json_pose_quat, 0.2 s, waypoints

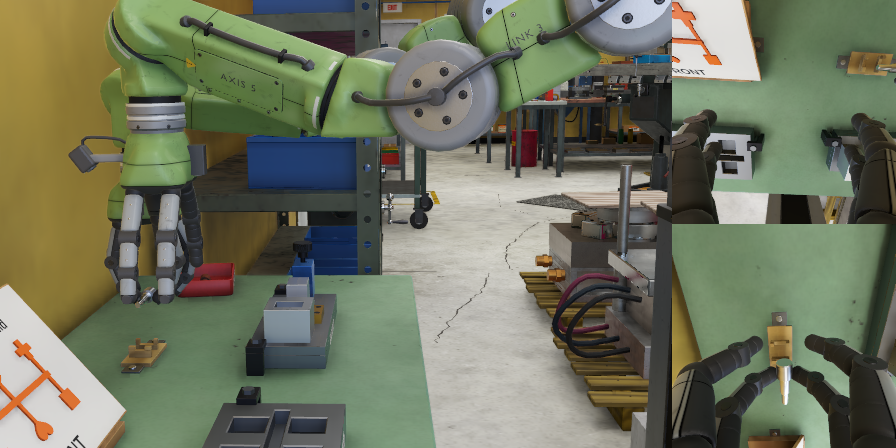R 595 -113 85, 0 0 -100, -100 3 0, 40, tips 18 -28 146, 18 28 147, -18 14 148, -18 -14 148. L 529 69 152, 0 0 -100, 0 -100 0, 126, tips 18 74 147, 18 -74 147, -18 -74 147, -18 74 147. Base. Camera 323 885 353, 3 -98 -18, -100 -3 -2
{"right": {"position": [0.595, -0.113, 0.085], "rotation": [0.001, -0.695, 0.719, 0.000], "gripper": 0.040, "thumb": [0.018, -0.028, 0.146], "index": [0.018, 0.028, 0.147], "middle": [-0.018, 0.014, 0.148], "ring": [-0.018, -0.014, 0.148]}, "left": {"position": [0.529, 0.069, 0.152], "rotation": [0.000, 1.000, 0.000, -0.001], "gripper": 0.126, "thumb": [0.018, 0.074, 0.147], "index": [0.018, -0.074, 0.147], "middle": [-0.018, -0.074, 0.147], "ring": [-0.018, 0.074, 0.147]}, "base": [0.000, 0.000, 0.000]}

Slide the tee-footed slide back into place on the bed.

{"right": {"position": [0.569, -0.122, 0.101], "rotation": [-0.001, -0.696, 0.718, 0.001], "index": [0.018, 0.029, 0.147], "middle": [-0.018, 0.000, 0.142], "ring": [-0.018, 0.001, 0.142]}, "left": {"rotation": [0.000, 1.000, 0.000, 0.000]}}
